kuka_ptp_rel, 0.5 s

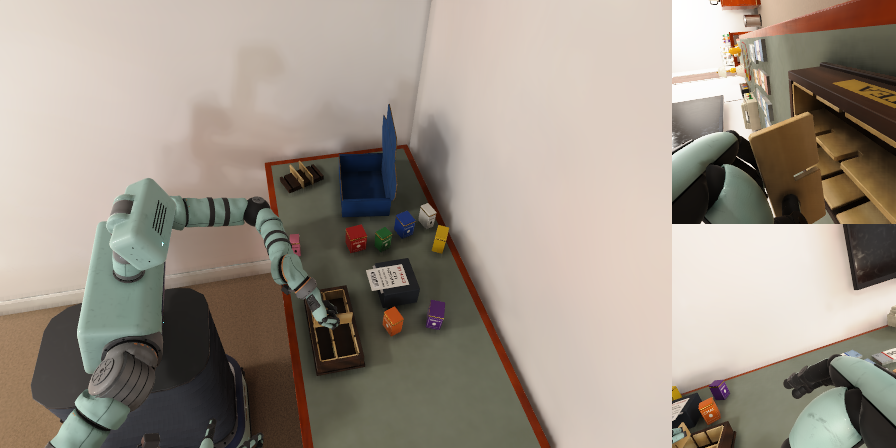R joints -44 50 86 138 138 -60 69, 313 -390 1039, 43 77 -46, 87 -49 0, 81, tips 13 -10 103, 18 89 104, 3 90 105. L joints 80 31 -58 104 50 -62 -1, 584 -90 857, 76 -6 -65, 4 100 -4, 0, tips 16 -31 90, 16 -45 92, 6 -38 53. Torso joints 127. Base. Camera 452 -696 1956, 13 65 -75, 98 -20 0

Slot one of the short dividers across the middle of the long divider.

L: PTP_REL {A1 -1.80, A2 -0.69, A3 -2.38, A4 1.62, A5 -10.31, A6 -0.12, A7 -2.36}
